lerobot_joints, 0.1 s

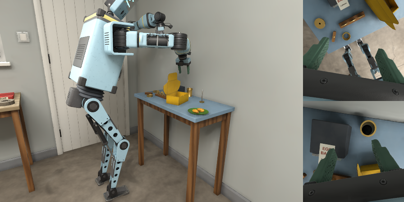R joints 108 33 -94 83 79 -65 30, 631 -165 959, 33 15 -93, 38 -92 -1, 63. L joints 131 8 -86 73 112 -93 31, 496 -33 1183, 0 -17 -99, -60 -79 13, 83. Torso joints 457. Base. Camera -427 -1267 1140, 53 80 -28, 83 -55 0
{"right_j1.pos": 108.4, "right_j2.pos": 33.2, "right_j3.pos": -94.2, "right_j4.pos": 82.6, "right_j5.pos": 79.3, "right_j6.pos": -65.5, "right_j7.pos": 29.9, "right_grip.pos": 57, "left_j1.pos": 131.1, "left_j2.pos": 8.0, "left_j3.pos": -86.1, "left_j4.pos": 73.4, "left_j5.pos": 111.6, "left_j6.pos": -92.8, "left_j7.pos": 31.3, "left_grip.pos": 76, "t1.pos": 456.6, "forward.pos": 0.0, "left.pos": 0.0, "turn_left.pos": 0.0}

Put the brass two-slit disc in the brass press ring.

{"right_j1.pos": 103.6, "right_j2.pos": 30.5, "right_j3.pos": -93.6, "right_j4.pos": 71.1, "right_j5.pos": 79.7, "right_j6.pos": -61.1, "right_j7.pos": 20.2, "right_grip.pos": 57, "left_j1.pos": 123.1, "left_j2.pos": 10.5, "left_j3.pos": -85.9, "left_j4.pos": 80.6, "left_j5.pos": 106.3, "left_j6.pos": -84.9, "left_j7.pos": 18.5, "left_grip.pos": 68, "t1.pos": 459.4, "forward.pos": 0.1, "left.pos": 0.0, "turn_left.pos": 0.0}
